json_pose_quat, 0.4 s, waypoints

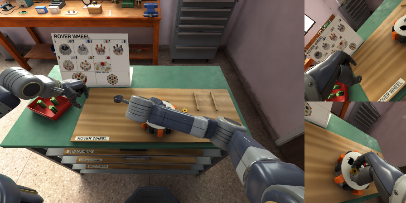R 451 5 97, 0 0 -100, 90 -43 0, 18, tips 15 30 124, 24 62 125, 6 64 125, -10 40 62, -21 39 56. L 474 296 174, 0 0 -100, -96 26 0, 23, tips 15 -20 125, 15 -73 126, 7 -44 74, -10 -40 66, -21 -39 60. Base. Head 0 52. Camera 108 3 639, 61 0 -79, 0 -100 0
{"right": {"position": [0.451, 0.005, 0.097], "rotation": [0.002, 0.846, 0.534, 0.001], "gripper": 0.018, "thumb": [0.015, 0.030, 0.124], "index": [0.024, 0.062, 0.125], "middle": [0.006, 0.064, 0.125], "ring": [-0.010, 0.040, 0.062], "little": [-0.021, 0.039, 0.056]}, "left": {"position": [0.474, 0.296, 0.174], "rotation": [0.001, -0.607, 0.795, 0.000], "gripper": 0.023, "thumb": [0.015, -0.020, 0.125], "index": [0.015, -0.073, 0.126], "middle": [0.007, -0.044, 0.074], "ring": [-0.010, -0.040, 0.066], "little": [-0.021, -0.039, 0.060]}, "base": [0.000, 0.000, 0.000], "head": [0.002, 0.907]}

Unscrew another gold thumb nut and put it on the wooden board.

{"right": {"position": [0.453, 0.004, 0.097], "rotation": [0.000, 0.530, 0.848, 0.001], "gripper": 0.003, "thumb": [0.017, 0.052, 0.117], "index": [0.023, 0.054, 0.122], "middle": [0.006, 0.053, 0.120], "ring": [-0.010, 0.040, 0.058], "little": [-0.021, 0.040, 0.053]}, "left": {"position": [0.474, 0.295, 0.174], "index": [0.014, -0.073, 0.126], "middle": [0.006, -0.043, 0.074]}, "head": [0.003, 0.907]}
